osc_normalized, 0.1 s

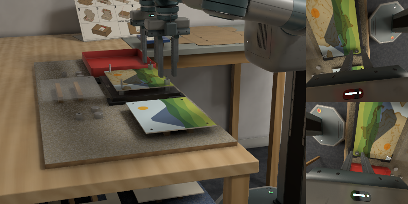R 483 -96 87, 0 0 -100, 100 0 0, 31. L 482 108 86, 0 0 -100, -100 0 0, 31. Base. Camera 882 1459 452, -24 -92 -31, -97 26 -1

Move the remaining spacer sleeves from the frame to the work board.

[0.000, 0.001, -0.026, 0.000, 0.000, 0.000, 0.51, 0.002, -0.001, -0.025, 0.000, 0.000, 0.000, 0.51, 0.000, 0.000, 0.000]
